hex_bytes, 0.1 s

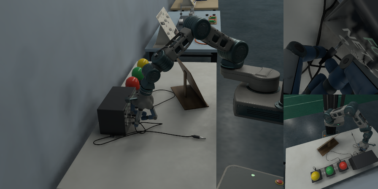R -68 782 1309, -30 95 3, 14 1 99, 4, tips 0 -25 158, -24 0 99, 0 -1 147, -21 0 125. Base. Camera 833, -3 44 90, 100 6 0

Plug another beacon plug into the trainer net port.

82680680E7FE82A7FDFFF800800800800800800800800800800800800800800800
